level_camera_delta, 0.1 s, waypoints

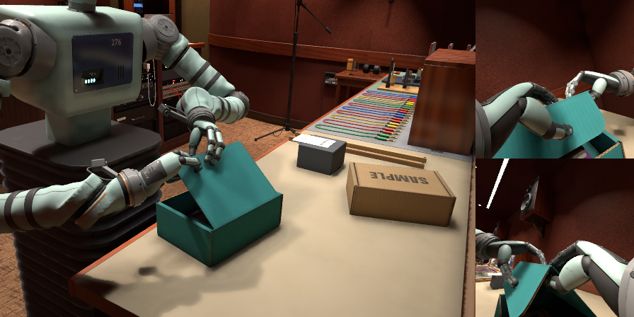R -76 300 709, 52 36 77, 70 -70 -14, 3, tips 9 27 103, 18 42 104, 4 44 106. L -64 307 759, -14 69 -71, -65 48 59, 46, tips 15 -10 104, 18 -69 105, 3 -69 105. Base. Camera 1278, 2 36 93, 100 -4 0

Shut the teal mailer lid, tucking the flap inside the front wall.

R500500500499499501497t503524490i498488494m500492496 L504503496500500500510t497509500i500497500m500498501 B500500500
